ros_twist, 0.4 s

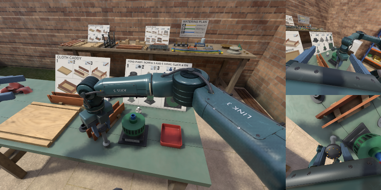R 469 91 923, 0 0 -100, 61 -79 0, 44. L 504 316 1142, 28 -96 -7, -96 -29 2, 110. Base. Camera 116 -16 1340, 80 -15 -59, -19 -98 0

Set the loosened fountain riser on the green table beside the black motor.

right_twist: {linear: {x: -0.001, y: 0.001, z: -0.022}, angular: {x: 0.00, y: -0.01, z: 0.00}}
right_gripper: {position: 0.031}
left_twist: {linear: {x: 0.000, y: 0.000, z: 0.000}, angular: {x: 0.00, y: 0.00, z: 0.00}}
left_gripper: {position: 0.110}
cmd_vel: {linear: {x: 0.000, y: 0.000}, angular: {z: 0.000}}
